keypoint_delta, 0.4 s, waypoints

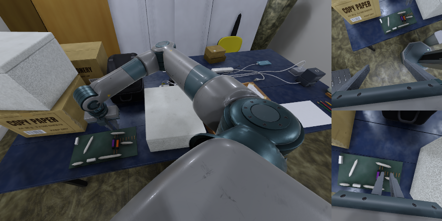R -270 560 330, -2 99 15, 98 -1 20, 20. L -518 335 -139, 1 95 30, 100 0 -1, 128. Base. Head -45 52. Camera 1448, 0 78 62, 100 0 0

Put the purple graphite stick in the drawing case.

R460566474497499501497500501 L500500500500500500500500500 B500500500 E501499
